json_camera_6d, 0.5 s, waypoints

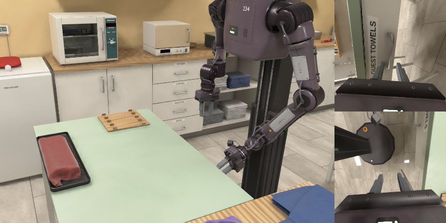R 190 9 1586, -2 93 38, -90 15 -42, 40. L 219 265 1400, -80 57 -19, 41 74 53, 34. Base. Camera 1482, 2 -93 -38
{"right": {"position": [0.190, 0.009, 1.586], "rotation": [0.442, 0.347, -0.827, -0.897, 0.148, -0.417], "gripper": 0.040}, "left": {"position": [0.219, 0.265, 1.400], "rotation": [-0.447, -0.345, 0.825, 0.408, 0.742, 0.532], "gripper": 0.034}, "base": [0.000, 0.000, 0.000]}

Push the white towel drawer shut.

{"right": {"position": [0.190, 0.009, 1.586], "rotation": [0.442, 0.347, -0.827, -0.897, 0.148, -0.417], "gripper": 0.040}, "left": {"position": [0.288, 0.193, 1.400], "rotation": [-0.447, -0.349, 0.823, 0.683, 0.461, 0.566], "gripper": 0.034}, "base": [0.000, 0.000, 0.000]}
